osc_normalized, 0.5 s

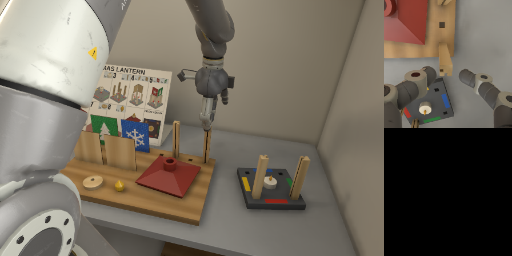R 650 217 185, 8 4 -100, 89 44 9, 31, tips 0 -29 176, 30 124 157, 0 26 178, -30 125 157. Camera 61 -220 537, 67 58 -46, 67 -74 5

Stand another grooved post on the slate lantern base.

[-0.002, 0.000, -0.150, 0.000, 0.000, 0.000, 0.58, 0.000, 0.000, 0.000, 0.000, 0.000, 0.000, 0.000, 0.000, 0.000, 0.000, 0.000, 0.000]
